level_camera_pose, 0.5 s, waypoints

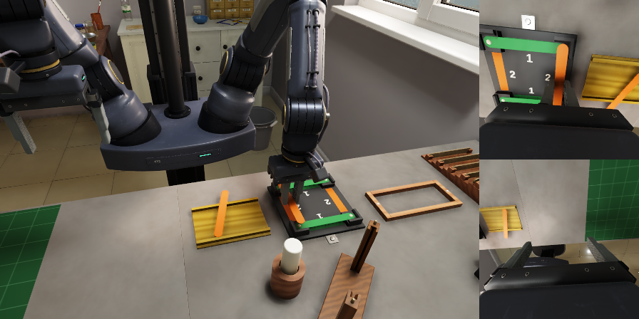R -292 282 414, 0 100 0, -97 0 -24, 110. L 124 500 495, 0 100 0, -97 0 -24, 18. Base. Camera 547, 0 61 79, 100 -1 0
R427571354500600500403500476110 L531625374500600500403500476018 B500500500

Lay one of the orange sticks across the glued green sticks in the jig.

L531630374500600500403500476014
